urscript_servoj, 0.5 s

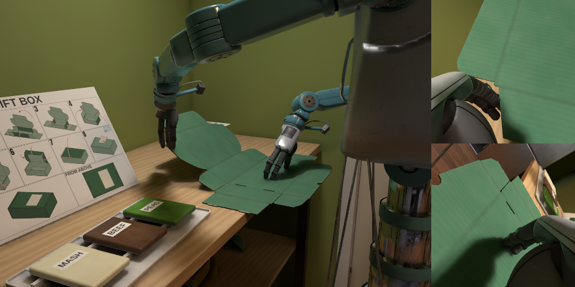R joints 30 33 -60 96 62 -47 -61, 377 -72 814, 26 5 -97, -12 99 1, 96, tips 18 -15 122, 22 107 124, 2 106 126. L joints 73 23 -88 55 78 -48 0, 601 160 909, -15 9 -98, -82 54 18, 62, tips 15 -8 124, 21 -85 125, 4 -86 125. Torso joints 398. Base. Camera -160 946 1181, 59 -77 -24, -80 -61 0
servoj([0.5161, 0.5810, -1.0538, 1.6680, 1.0876, -0.8244, -1.0606]) # right
rq_move(0) # right
set_thumb([0.018, -0.015, 0.122]) # right
set_index([0.022, 0.107, 0.124]) # right
set_middle([0.002, 0.106, 0.126]) # right
servoj([1.2814, 0.4017, -1.5341, 0.9541, 1.3653, -0.8323, -0.0053]) # left
rq_move(90) # left
set_thumb([0.015, -0.008, 0.124]) # left
set_index([0.021, -0.085, 0.125]) # left
set_middle([0.004, -0.086, 0.125]) # left
set_torso([0.398])
set_base([0.000, 0.000, 0.0000])

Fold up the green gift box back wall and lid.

servoj([0.5177, 0.5710, -1.0546, 1.6333, 1.0966, -0.8170, -1.0782]) # right
rq_move(15) # right
set_thumb([0.012, -0.009, 0.124]) # right
set_index([0.021, 0.106, 0.124]) # right
set_middle([0.003, 0.102, 0.127]) # right
servoj([1.2874, 0.5185, -1.5324, 1.1656, 1.3048, -0.7892, 0.0747]) # left
rq_move(92) # left
set_index([0.021, -0.084, 0.126]) # left
set_middle([0.004, -0.085, 0.125]) # left
set_base([0.000, 0.000, 0.0001])
